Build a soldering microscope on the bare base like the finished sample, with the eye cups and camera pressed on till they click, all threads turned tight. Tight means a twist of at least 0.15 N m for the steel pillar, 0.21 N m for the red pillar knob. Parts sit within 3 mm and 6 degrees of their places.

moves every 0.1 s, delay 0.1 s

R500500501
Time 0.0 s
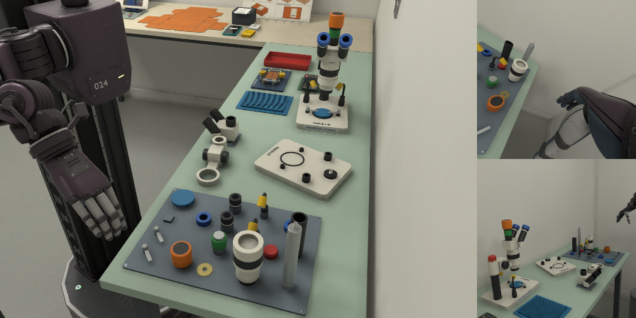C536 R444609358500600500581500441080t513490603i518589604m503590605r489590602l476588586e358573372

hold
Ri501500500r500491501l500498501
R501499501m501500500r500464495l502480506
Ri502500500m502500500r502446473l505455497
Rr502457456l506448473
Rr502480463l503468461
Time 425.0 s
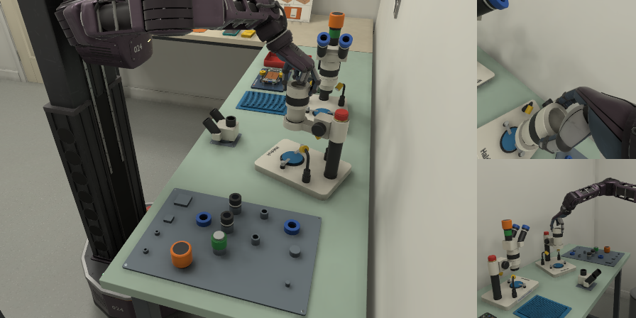C536 R538604465500600500594500467050t513507605i520570605m505571605r491536547l482536542e468546425

R500500501
R499501502
R499501502
R499502502
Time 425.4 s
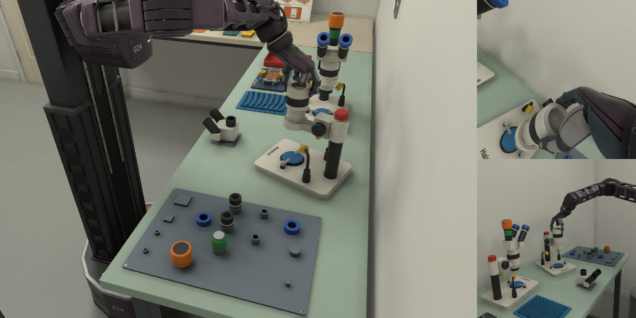C536 R538605465500600500594500467050t513507605i520570605m505571605r491536547l482536542e469547425

R499503501
R499504501
R499504501
R499503502
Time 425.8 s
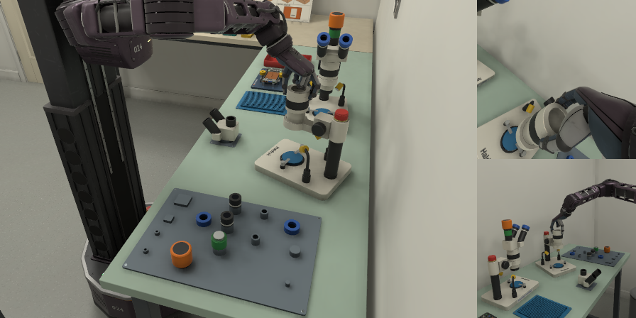C536 R538607464500600500594500467050t513507605i520570605m505571605r491536547l482536542e469548425

R499503502
R499504501
R499504501
R499504501
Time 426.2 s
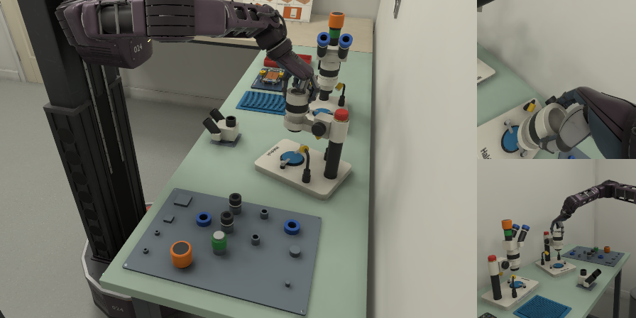C536 R538609464500600500594500467050t513507605i520570605m505571605r491536547l482536542e469549425

R499504502
R499504502
R499504501
R499504501
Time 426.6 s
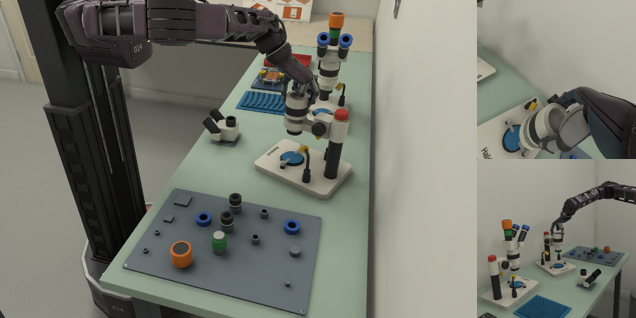C536 R538612465500600500594500467050t513507605i520570605m505571605r491536547l482536542e470551425

R499504501
R499503501t503528495i498486499
R499502502e501498502
R499501502
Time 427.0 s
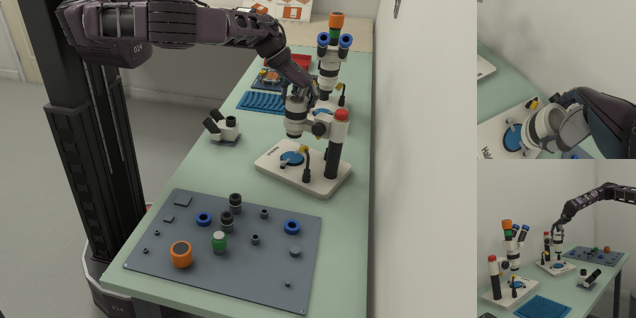C536 R538614464500600500594500467050t514507605i520570606m505571605r491536547l482536542e470552425

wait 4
Rt501527495
hold
hold
R500500502500501500500
R501500503500502500500
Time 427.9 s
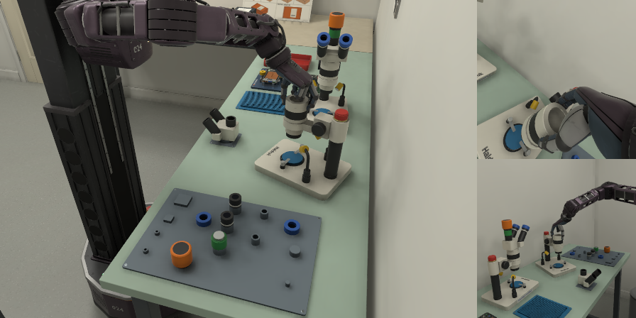C536 R538614465500600500594500467050t514507605i520570606m505571605r491536547l482536542e470552425

R502500504499504500500
R503500506499505500500
R504500507500505500500
R504500506500505500500
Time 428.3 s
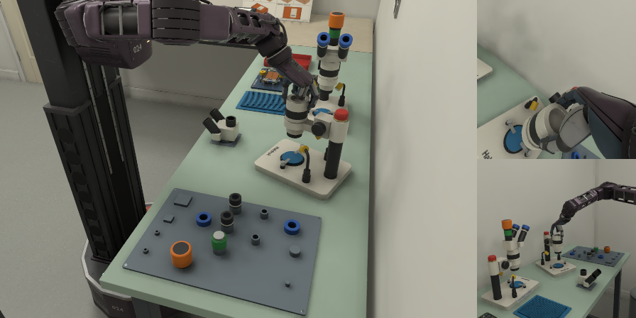C536 R539614466500600499592500461050t512507605i520570606m505570605r491536547l482536542e472552427

R503501506500504500500
R502501505500503500500
R502501504
hold
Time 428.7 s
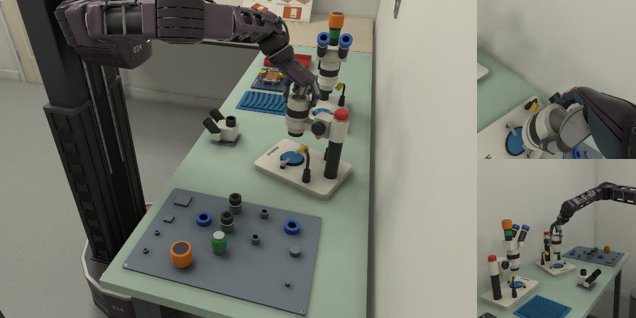C536 R540614467500600499590500456050t512507605i519570606m505570605r491536547l482536542e473552430

hold
R499500501500498500500
R498500499500497500500
R497500498500496500500
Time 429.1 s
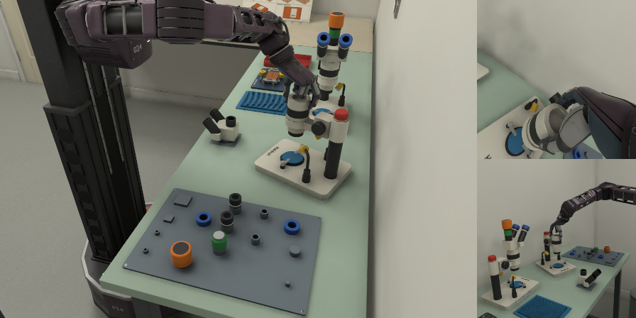C536 R540614467500600499591500458050t512507605i519570606m505570605r491536547l482536542e473552430

R496500498500496500500
R497500499500497500500
hold
hold
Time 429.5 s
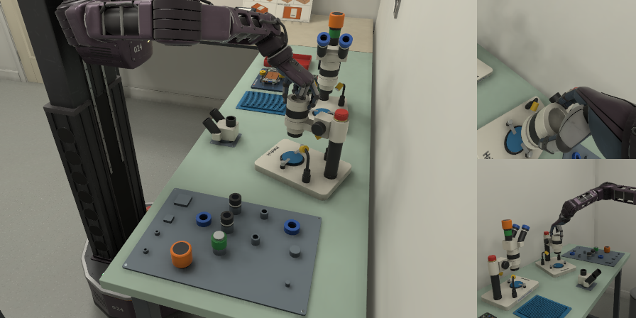C536 R539614466500600499592500462050t513507605i520570606m505570605r491536547l482536542e472552427

hold
hold
hold
hold
R499498501
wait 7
Rt500520497i499491499m500491498
Rt500506500i500497500m500497500
Rt500499500i500501500m500501500
R499499501t500497500i500503500m500503500
Rt500494500i500505500m500505500
Rt499489499i500512499m500511499r500500501l500499501
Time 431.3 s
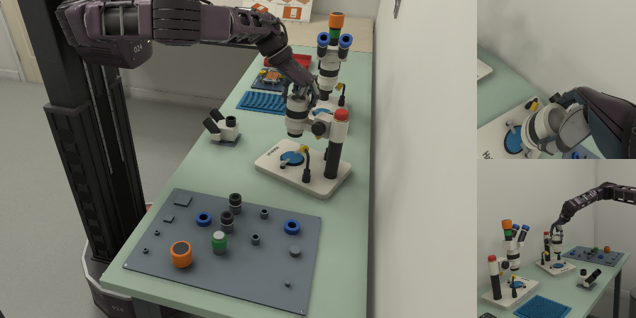C536 R539614466500600499592500462055t514505605i520572606m505572606r491536547l482536542e472552427

Rt499493500i500508500m500508500r500498505l500499503
Rt499497500r500499504l501498505
Rr500498506l501499503
Rt500501500i500499500
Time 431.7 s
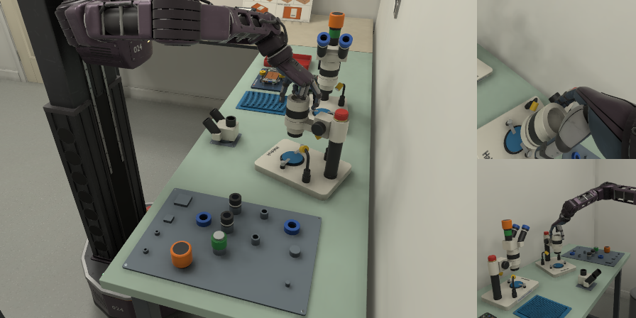C536 R539614466500600499592500462073t513496604i520582606m505582605r491535550l482534545e472552427

R499499502r500499504l500500501
R499497502r500500502
R500493502l500500501
R500486501l500500501
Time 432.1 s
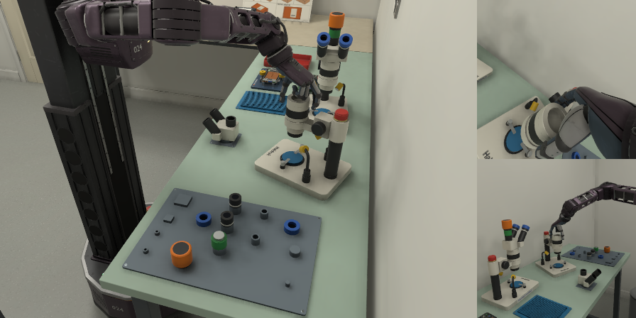C536 R539614466500600499592500462071t513497604i520581606m505582605r491533555l482534547e472552427

R499481501l500500501
R499482501l500500501
R499488502
R500493502
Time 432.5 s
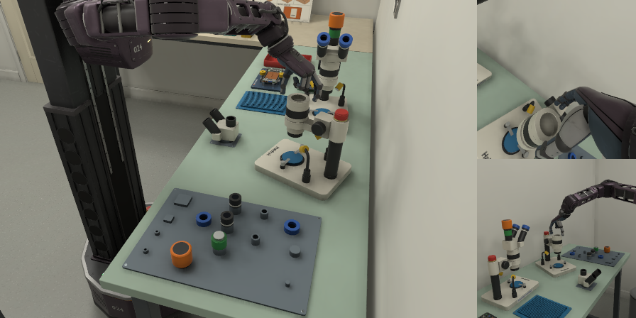C536 R539607466500600499593500462071t513497604i520581606m505582605r491534555l482534548e471549427

Rl501500501
hold
hold
R493497505500501500500t500507500i500494500m500493500l500499501e499490503
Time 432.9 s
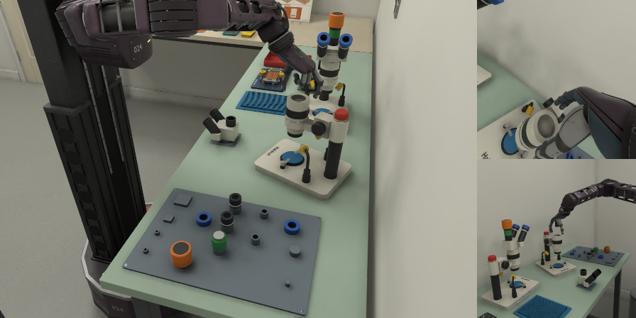C536 R539606466500600499592500462071t513497604i520581606m505582605r491534555l482534549e471548427

R485494511500503501500t500512500i500489500m500488500e498479507
R474491519501505502500t500511500i500489500m500488500e496469511
R464491525501506502500t500504500i500499500m500499500e495464516
R459497529501506503500t500513499i500495500m500495499r500500498l500500498e497466520
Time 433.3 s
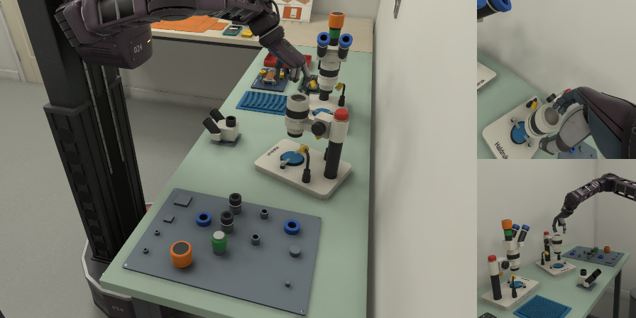C536 R531603471498600501590502457050t513508605i520570606m505570606r491534555l482533550e470540430

R458506531501505504500t500504500i500498500m500497500r501500500l500500499e501475522
R460518531502503504500t501513498i499492499m500491498r500500498l500500498e506489521
R463528530502501504500t500496500i500500499m500500501r500500501l500500501e511500521
R468535528502498504500m500502500e516510520
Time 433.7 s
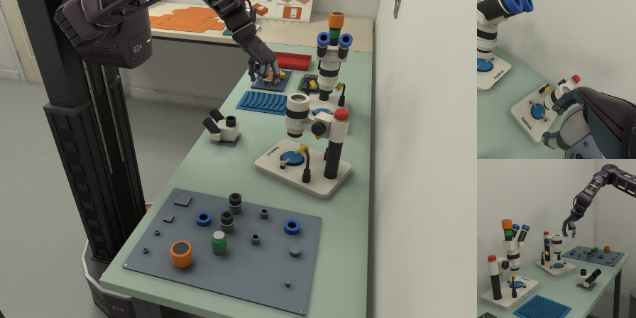C536 R514608484494600503588506452035t513517604i519566605m505565604r492534554l482533549e470530438

R472539526502495503500e518519517
R473543525502492503500e519527516
R475543523502490503500e518530516
R478540521501490503500
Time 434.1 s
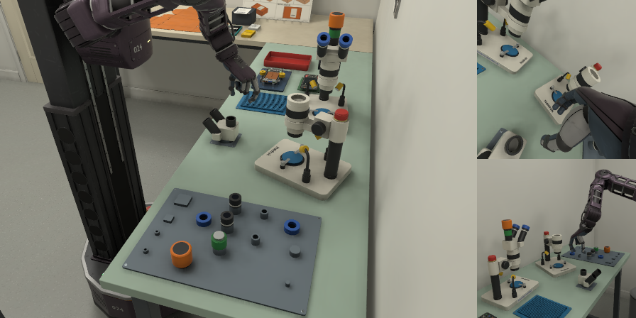C536 R502625494489599505591512460045t513511604i520569605m505569605r492534555l482533550e477537446

R482534518501491503500
R487524513501493502500
R493513507501496501500
R497506503500498500500
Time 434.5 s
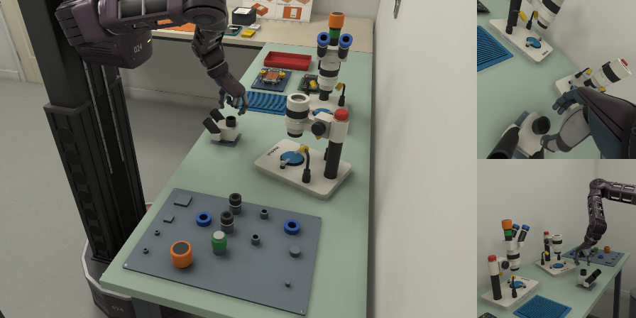C536 R495638500485599504594515471045t513511604i520569605m505569605r492534555l482533550e483548452

hold
hold
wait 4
R500503500
R500508500
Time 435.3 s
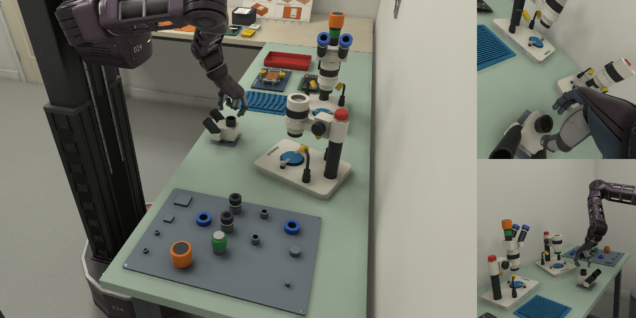C536 R495639501485599504595515472045t513511604i520569605m505569605r492534555l482533550e483550452

R500515500
R500518501
R500516501e503511503
R500511501
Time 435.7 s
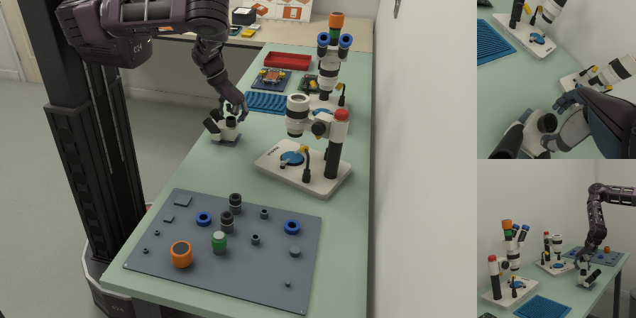C536 R495644500485599504595515472045t513511604i520569605m505569605r492534555l482533550e484555453

hold
hold
hold
Rt500505500i500495500m500495500
hold
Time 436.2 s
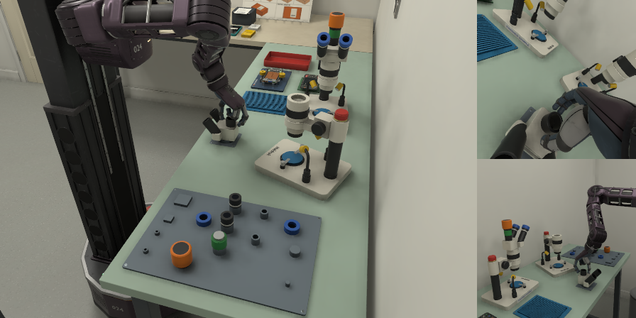C536 R495647500485599504595515472045t513511604i520569605m505569605r492534555l482533550e484557454

Rt500505500i500495500m500495500
Rt500504500i500496500m500495500
Rt500504500i500496500m500495500
Ri500496500m500496500
